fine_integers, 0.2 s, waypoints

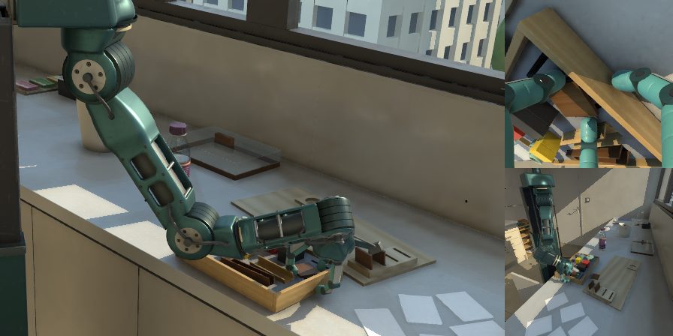R 506 -75 909, -7 42 -91, -78 -58 -21, 56, tips 0 -35 152, 29 17 152, -34 20 153. Base. Camera -145 -1352 1663, 34 87 -35, 94 -34 7
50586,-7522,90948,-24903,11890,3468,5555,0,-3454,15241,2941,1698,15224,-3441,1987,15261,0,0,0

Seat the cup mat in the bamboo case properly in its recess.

50635,-7573,90712,-24936,11899,3417,3606,0,-2367,14968,1742,983,14873,-2125,1248,14941,8,0,7
